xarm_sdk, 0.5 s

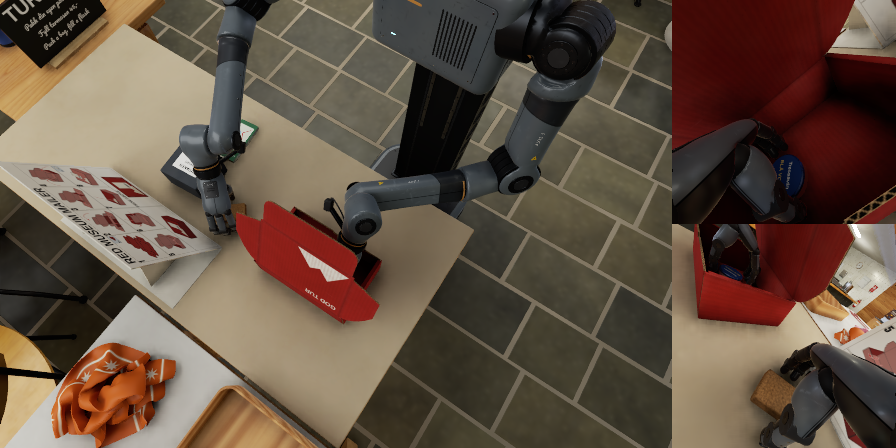R 563 -258 817, -1 0 -100, 73 69 -1, 76, tips 17 1 124, 28 93 125, 6 93 125, -17 93 121. L 535 58 820, 0 0 -100, -100 -5 0, 71, tips 17 -3 124, 28 -90 125, 6 -90 124, -16 -90 121. Base. Camera 700 246 1821, -26 -24 -93, -61 79 -4
right.set_servo_cartesian([563.2, -258.3, 817.4, -179.5, -0.7, 133.4])
right.set_gripper_position(671)
right.move_thumb(17.2, 0.6, 123.6)
right.move_index(27.8, 92.6, 124.7)
right.move_middle(5.6, 93.2, 124.5)
right.move_ring(-16.8, 93.5, 120.9)
left.set_servo_cartesian([535.0, 58.4, 820.1, 179.8, -0.3, -86.9])
left.set_gripper_position(626)
left.move_thumb(16.6, -3.1, 123.6)
left.move_index(27.5, -90.2, 125.0)
left.move_middle(5.6, -90.4, 124.4)
left.move_ring(-16.5, -90.2, 121.2)
base.move(0.0, 0.0, 0.0)

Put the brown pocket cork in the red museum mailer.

right.set_servo_cartesian([563.5, -258.2, 818.1, -179.5, -0.5, 133.3])
right.set_gripper_position(574)
right.move_thumb(17.2, 5.6, 123.6)
right.move_index(26.8, 87.6, 124.7)
right.move_middle(5.6, 88.2, 124.5)
right.move_ring(-16.7, 87.5, 120.9)
left.set_servo_cartesian([534.9, 58.3, 820.4, 179.8, -0.3, -86.9])
left.set_gripper_position(622)
left.move_thumb(16.5, -2.7, 123.4)
left.move_index(27.3, -90.8, 125.1)
left.move_middle(5.6, -90.9, 124.3)
left.move_ring(-16.8, -89.7, 121.2)
